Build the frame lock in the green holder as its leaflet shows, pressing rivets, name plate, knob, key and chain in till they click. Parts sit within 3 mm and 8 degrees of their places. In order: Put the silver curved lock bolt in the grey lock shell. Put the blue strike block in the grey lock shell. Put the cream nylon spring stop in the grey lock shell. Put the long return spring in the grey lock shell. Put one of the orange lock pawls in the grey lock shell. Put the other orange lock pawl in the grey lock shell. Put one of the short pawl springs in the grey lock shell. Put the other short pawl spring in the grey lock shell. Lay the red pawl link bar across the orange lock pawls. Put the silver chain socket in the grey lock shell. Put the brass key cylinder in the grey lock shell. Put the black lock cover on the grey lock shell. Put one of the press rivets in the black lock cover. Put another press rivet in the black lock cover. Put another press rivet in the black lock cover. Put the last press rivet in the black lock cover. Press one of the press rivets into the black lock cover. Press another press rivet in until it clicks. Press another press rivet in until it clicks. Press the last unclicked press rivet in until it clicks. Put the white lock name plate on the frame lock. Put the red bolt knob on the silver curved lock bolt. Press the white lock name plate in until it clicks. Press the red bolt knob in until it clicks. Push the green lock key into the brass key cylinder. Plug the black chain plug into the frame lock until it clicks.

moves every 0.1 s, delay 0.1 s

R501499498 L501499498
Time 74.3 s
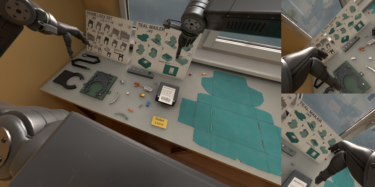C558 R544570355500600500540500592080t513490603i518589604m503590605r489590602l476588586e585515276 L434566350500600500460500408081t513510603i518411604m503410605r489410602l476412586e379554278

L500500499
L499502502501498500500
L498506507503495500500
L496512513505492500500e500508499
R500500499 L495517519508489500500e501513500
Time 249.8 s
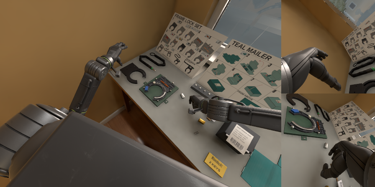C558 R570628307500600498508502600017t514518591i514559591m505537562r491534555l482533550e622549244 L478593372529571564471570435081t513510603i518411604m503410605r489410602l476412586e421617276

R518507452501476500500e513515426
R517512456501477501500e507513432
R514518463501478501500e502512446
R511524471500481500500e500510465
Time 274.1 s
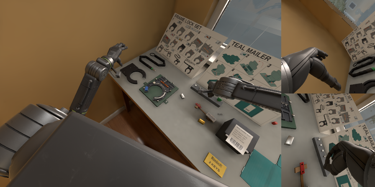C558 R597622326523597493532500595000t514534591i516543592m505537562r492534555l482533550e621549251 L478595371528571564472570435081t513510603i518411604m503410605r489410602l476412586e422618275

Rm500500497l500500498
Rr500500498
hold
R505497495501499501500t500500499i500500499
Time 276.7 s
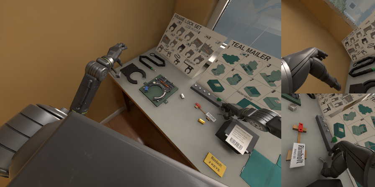C558 R622644307500600500513500599014t514521591i514558591m505537562r492534555l482533550e629557223 L478595372528571564472570435081t513510603i518411604m503410605r489410602l476412586e422618275

R496511500501493500500e499506504
R496512500e499509503
R497511500e499508502
R499507500e499505503
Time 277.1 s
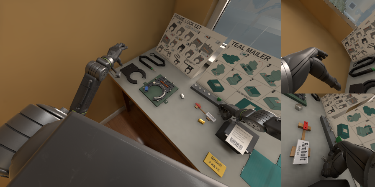C558 R621648307500600500505500600014t514520591i514558591m505537562r492534555l482533550e628559225 L478594371528571564472570435081t513510603i518411604m503410605r489410602l476412586e422618276

Re499504503
hold
R499501499t500501500
hold
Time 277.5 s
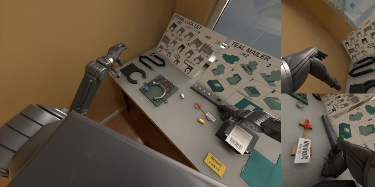C558 R621650307500600500505500600014t514520590i514558591m505537562r492534555l482533550e628560225 L478594371528571564472570435081t513510603i518411604m503410605r489410602l476412586e422618275

hold
R499501499500499500500t501500500
Ri500500501
Rt501500500
R499501499500500500500
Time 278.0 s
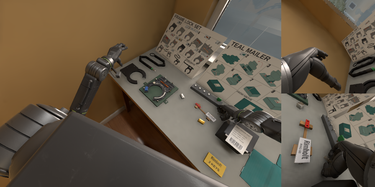C558 R621650307500600500504500600014t514521590i514558591m505537562r492534555l482533550e628560225 L478595372528571564472570435081t513510603i518411604m503410605r489410602l476412586e422618276

Rt500505500i500496501
hold
R500501499i500496500
Ri500496500
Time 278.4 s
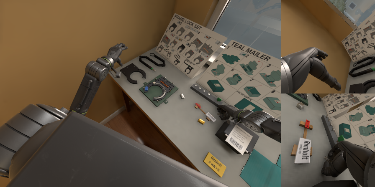C558 R621650307499600501504499600008t514525590i515555591m505537562r492534555l482533550e628560225 L478595372528571564472570435081t513510603i518411604m503410605r489410602l476412586e422618275

Ri500496500
Rt500501500i500496501
Rt500502501i500496501
Rt500503501i500496501
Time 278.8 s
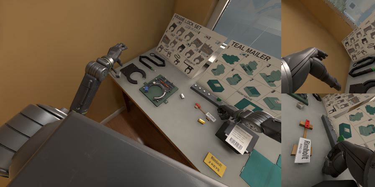C558 R621650307499600500504500600004t514526590i515551591m505537562r492534555l482533550e628560225 L478595372528571564472570435081t513510603i518411604m503410605r489410602l476412586e422618276

Rt500503500i500496500
Rt500503500i500496501
Rt500500499i500499500
Rt501502498i501498498m500500498r500500499l500500499
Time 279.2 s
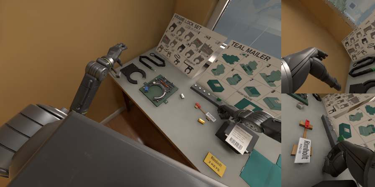C558 R621650307499600500504500600001t514528591i515547592m505537562r492534555l482533550e628560226 L478595372528571564472570435081t513510603i518411604m503410605r489410602l476412586e423618276

Rt501503498i501497498m500500497r500500497l500500498
Rt501504499l501500498
Rm500500497l501500498
R499500499m500500497r500500498l501500498
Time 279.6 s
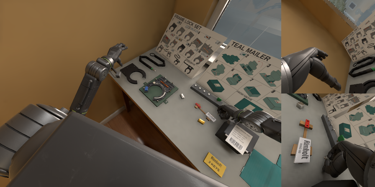C558 R621650307499600500504500600000t515529590i516547590m505537560r492534553l482533548e628560225 L478595372528571564472570435081t513510603i518411604m503410605r489410602l476412586e422618275

Ri500497499r500500498
Rm500500497r500500498l500500498
hold
R500498499m500500498r499501498
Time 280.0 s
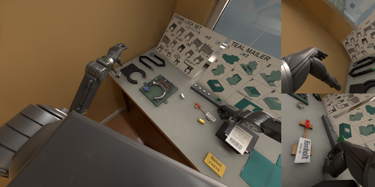C558 R621650307499600500504500600000t515529590i516547591m505537556r492534551l483533546e628560225 L478595372528571564472570435081t513510603i518411604m503410605r489410602l476412586e422618275

R500496499
R500493500
R499490500i501496499m500501499r500501499l500501499
R499488499
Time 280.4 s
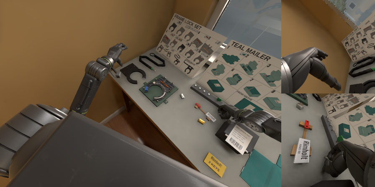C558 R621649307500600500504500600000t515529590i516547591m505537555r491535549l482533545e628560225 L478595372528571564472570435081t513510603i518411604m503410605r489410602l476412586e422618275

R499487499
R499486499t500504498l500501499
R498484500500499500500
R495476503500497500500e501493496
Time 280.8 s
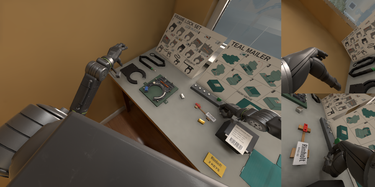C558 R621644307500600500504500600001t514529590i516546591m505538554r492535549l482534544e628558224 L478595372528571564472570435081t513510603i518411604m503410605r489410602l476412586e422618275

R491469506500494500500e501491496
R479467515500491500500
R466471525500488501500
R455481533500486501500
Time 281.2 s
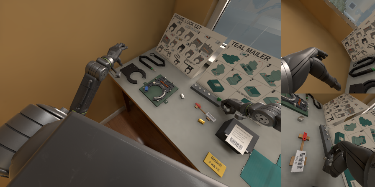C558 R617635310500600500497500600000t514529590i516546592m505538554r492535548l482535543e629555222 L478594371528571564472570435081t513510603i518411604m503410605r489410602l476412586e422618276

R450490537500486500500
R448496539500486500500e489497549
R447498539500486500500
R447498539501487500500
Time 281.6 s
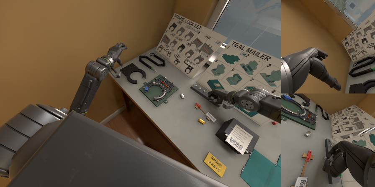C558 R601631323499600500481500598000t514529590i516546592m505538554r492535548l482535543e627553235 L478595372528571564472570435081t513510603i518411604m503410605r489410602l476412586e422618275

R447499539501487501500
R448499539501487501500
R448499539501487500500t501504499i500495497e472504549
R448499539501487500500e469504547
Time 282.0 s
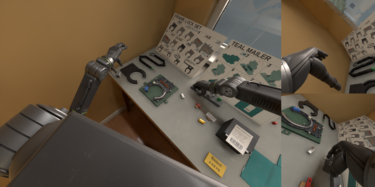C558 R583631336499600500466500594000t514529590i516546592m505538554r492535548l482535543e620554252 L478594371528571564472570435081t513510603i518411604m503410605r489410602l476412586e422618275

R448499538501487500500
R448500538500487500500
R449501538501487500500
R453507535501487501500
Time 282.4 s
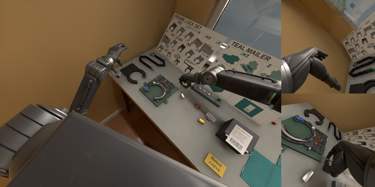C558 R566631350499600499452500588000t515529590i516546592m505538554r492535548l482535543e610556267 L478595371528571564472570435081t513510603i518411604m503410605r489410602l476412586e423618275

R459513531501488501500
R469519523501490501500
R478522515501493500500
R487519509501495500500
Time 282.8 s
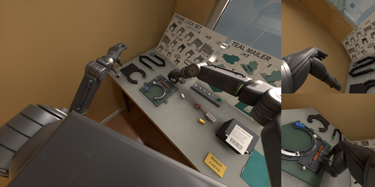C558 R553636360498600499440500580000t515529590i516546592m505538554r492535548l482535543e596565277 L478595371528571564472570435081t513510603i518411604m503410605r489410602l476412586e423618275

R493515505
R497508502501498500500
hold
hold
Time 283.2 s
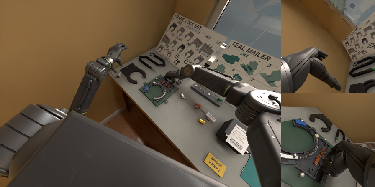C558 R550641362498600499437499578000t515529590i516546592m505538554r492535548l482535543e590571280 L478595371528571564472570435081t513510603i518411604m503410605r489410602l476412586e423618275

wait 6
R501499499
hold
hold
hold
hold
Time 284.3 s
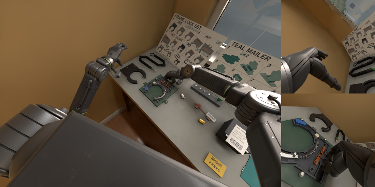C558 R550641362498600500437499578000t515529590i516546592m505538554r492535548l482535543e590571280 L478595371528571564472570435081t513510603i518411604m503410605r489410602l476412586e423618275

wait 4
R500499498500501500500
R500500498500502500500
R500500499501503499500
hold
R500500499501503499500
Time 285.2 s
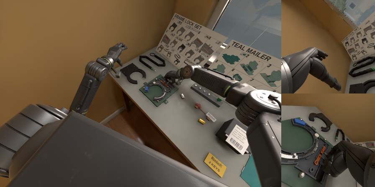C558 R550641362499600500439499579000t515529590i516546592m505538554r492535548l482535543e590571280 L478595371528571564472570435081t513510603i518411604m503410605r489410602l476412586e423618275

R500500499500503500500
R500501499500503500500e498496502
R500502498500502500500
R500504498
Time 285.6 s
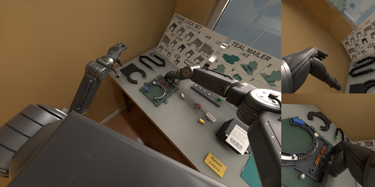C558 R550642362499600500441499581000t515529590i516546592m505538554r492535548l482535543e590570280 L478595371528571564472570435081t513510603i518411604m503410605r489410602l476412586e423618275

R500506498500501500500
R500506499
R501505499
hold
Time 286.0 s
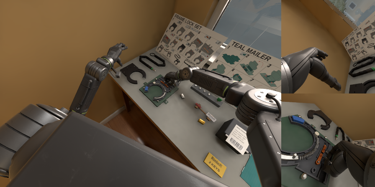C558 R550644362499600500442499582000t515529590i516546591m505538554r492535548l482535543e589570280 L478595371528571564472570435081t513510603i518411604m503410605r489410602l476412586e423618275

hold
hold
hold
Rt501503499i501497498
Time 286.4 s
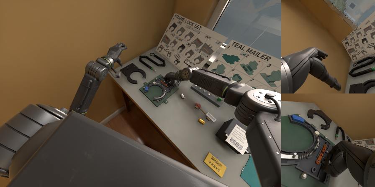C558 R550644362499600500442499582000t515529591i516546591m505538554r492535548l482535543e589571280 L478595371528571564472570435081t513510603i518411604m503410605r489410602l476412586e423618275

Rt500501500i500499500
Rt500499500i500501500
Ri500502500
Rt500498500i500503500
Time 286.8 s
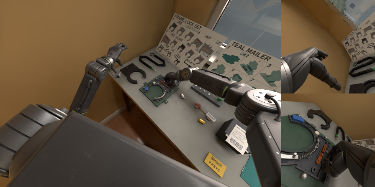C558 R550644362499600500442499582001t515528591i516546591m505538554r492535548l482535543e589571280 L478595371528571564472570435081t513510603i518411604m503410605r489410602l476412586e423618275

Rt500497500i499503500
Rt500495500i499505500
Rt500495500i499505501
Rt500497500i499505501
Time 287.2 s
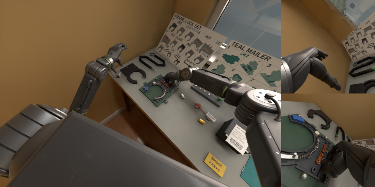C558 R550644362499600500442499582007t515524590i515550591m505538554r492535548l482535543e589571280 L478595371528571564472570435081t513510603i518411604m503410605r489410602l476412586e423618275

Rt500501500
hold
R500497499
R500492499
R500483498
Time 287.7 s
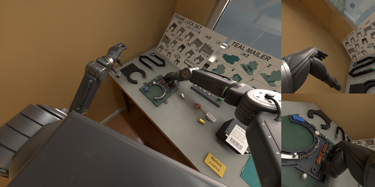C558 R550644362499600500442499582008t515525591i515553591m505538554r492535548l482535543e589571280 L478595371528571564472570435081t513510603i518411604m503410605r489410602l476412586e423618275

R501474499m500499504r500499502l500500502
R504468501m500499506r500498503l500499503
R508467504m500499506r500499505l500499502
R511474506m500500504l501498503
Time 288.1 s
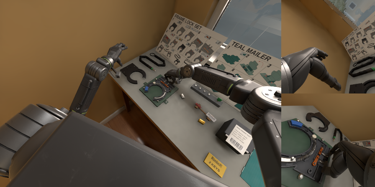C558 R550637362499600500442499582008t515525590i515554592m505537557r492534550l482534545e592567280 L478595371528571564472570435081t513510603i518411604m503410605r489410602l476412586e423618275

R513482508m500500503r500500503
R510491506l501499502
Rr500500502l500500502
hold
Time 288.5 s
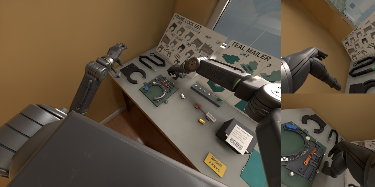C558 R554630365499600500442500582008t515525590i515554592m505536562r492534554l482532548e592564280 L478595371528571564472570435081t513510603i518411604m503410605r489410602l476412586e423618275

hold
hold
Rl500500501
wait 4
Ri500501501
Rt500495507i498507508
Rt500483513i498520513
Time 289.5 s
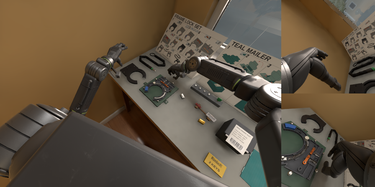C558 R554630365499600500442499582008t515524591i514555592m505536562r492534556l482532550e592564280 L478595371528571564472570435081t513510603i518411604m503410605r489410602l476412586e423618275

Rt500473513i499527511
Rt499471506i500523504
Rt498481500i500515499
Rt498490498
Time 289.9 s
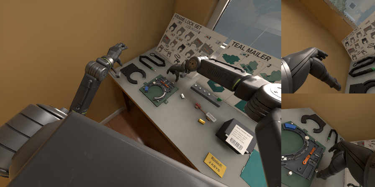C558 R554630365499600500442499582052t514496605i513584605m505536562r492534556l482532550e592564280 L478595371528571564472570435081t513510603i518411604m503410605r489410602l476412586e422618275

Ri500504499
hold
hold
R507496491t500510502i500490502
R514493484t500516502i500484502e519489488
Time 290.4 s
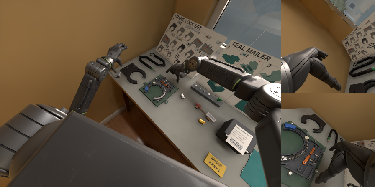C558 R554630365499600500442499582060t512490603i512589604m505536562r492534556l482532550e592564280 L478595371528571564472570435081t513510603i518411604m503410605r489410602l476412586e422618275

R524493474500501500500t500507502i500493502
R531494466t500508501i500493501m500500498r500500498l501501498
R538499458500501500500t500501499i500498499m499500500r500500499l501500500
R542501454500501500500t500506499i500498499m500500501r500500501
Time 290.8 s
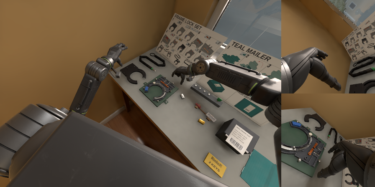C558 R562628357499600501443499582042t512502606i512576606m505536561r492534555l482533549e601561275 L478595371529571564472570435081t513510603i518411604m503410605r489410602l476412586e423618275

R544503452t500500499i500500499r500500501l500500501e539494457
R544504451t500501500e535495456
R544505451499501500500t500503500i500494500m500500499r500500499l500500499
R543505452t500501500i500498500m499500500r500500499l499500500
